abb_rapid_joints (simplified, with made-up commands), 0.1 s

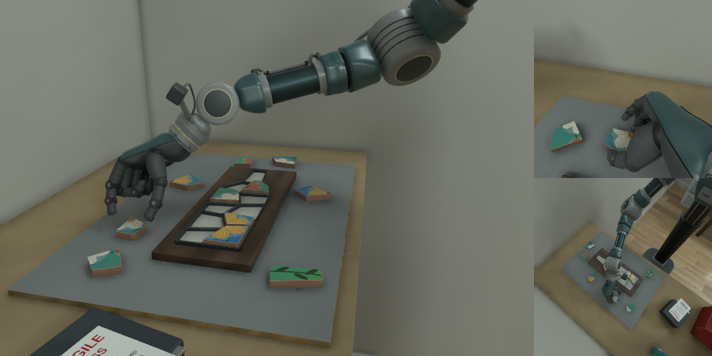R joints 36 24 -48 62 55 -30 30, 655 -64 50, 3 55 -84, 100 -5 0, 34, tips 15 13 124, 15 81 126, 6 43 74, -10 40 66, -21 39 60. Torso joints 801. Base. Camera 276 502 354, 24 -90 -36, -97 -26 0
MoveAbsJ [35.6,24.3,-48.0,61.8,55.4,-29.6,30.1], v10, fine, tool0;
g_MoveTo 34.4;
Set_thumb [14.9,12.5,124.4];
Set_index [14.7,80.7,125.6];
Set_middle [6.4,43.3,73.9];
Set_ring [-9.7,39.9,66.0];
Set_little [-21.4,38.8,59.7];
Set_torso [801.0];
Set_base [0.0,0.0,0.0];

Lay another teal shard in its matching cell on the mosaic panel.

MoveAbsJ [35.8,24.1,-49.3,60.4,55.8,-27.5,30.2], v60, fine, tool0;
g_MoveTo 29.4;
Set_thumb [14.9,17.5,124.4];
Set_index [14.7,75.7,125.6];
Set_middle [6.4,43.8,73.4];
Set_ring [-9.7,39.8,65.9];
Set_little [-21.0,38.8,59.5];
Set_torso [800.2];
Set_base [-0.2,0.0,0.0];
